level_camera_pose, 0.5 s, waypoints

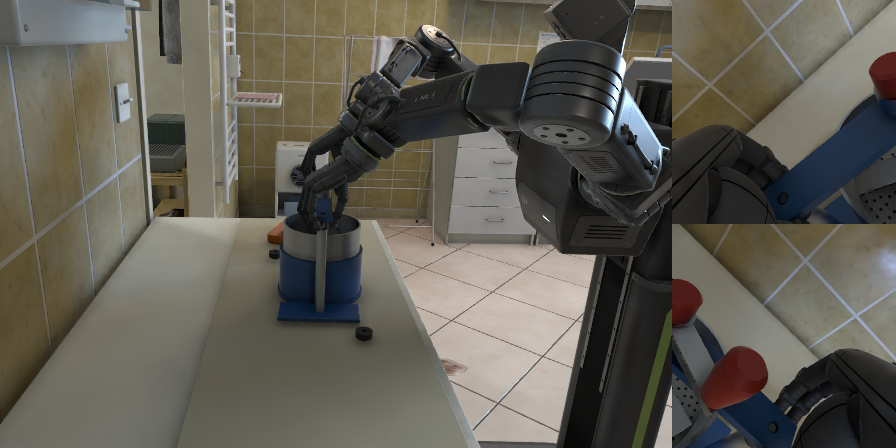R -13 276 1061, 0 100 5, -100 0 -3, 26, tips 13 21 104, 18 59 105, 3 60 105, -11 55 102, -23 57 92. L -8 287 854, 0 100 5, 100 0 3, 18, tips 13 -24 105, 18 -55 105, 4 -54 105, -11 -48 102, -23 -50 92. Base. Camera 1275, 1 32 95, 100 -4 0
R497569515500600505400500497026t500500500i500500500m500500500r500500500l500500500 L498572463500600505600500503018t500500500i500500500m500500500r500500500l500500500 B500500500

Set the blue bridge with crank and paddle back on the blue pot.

R497570515500600505400500498011t501515496i500492498m500495499l500501500 L498573463499600505600500502017m500501500
